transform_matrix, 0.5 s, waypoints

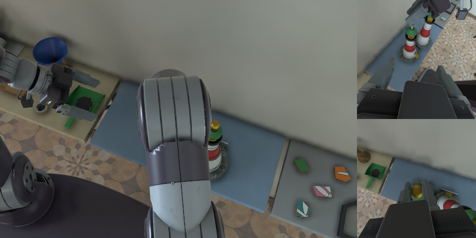R 458 30 323, 54 29 -79, 48 -88 0, 26. L 341 185 363, 31 -66 -69, -90 -43 1, 91. Base. Camera 34 -185 1098, 42 17 -89, 39 -92 0
right matrix: 0.689 0.482 0.541 0.458 0.382 -0.876 0.294 0.030 0.616 0.003 -0.788 0.323; gripper: 0.026
left matrix: 0.298 -0.903 0.310 0.341 -0.617 -0.430 -0.659 0.185 0.728 0.005 -0.685 0.363; gripper: 0.091
base: 0.000 0.000 0.000

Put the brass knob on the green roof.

right matrix: 0.689 0.482 0.541 0.458 0.382 -0.876 0.294 0.029 0.616 0.004 -0.788 0.311; gripper: 0.013
left matrix: 0.298 -0.903 0.310 0.341 -0.618 -0.430 -0.659 0.185 0.728 0.005 -0.686 0.364
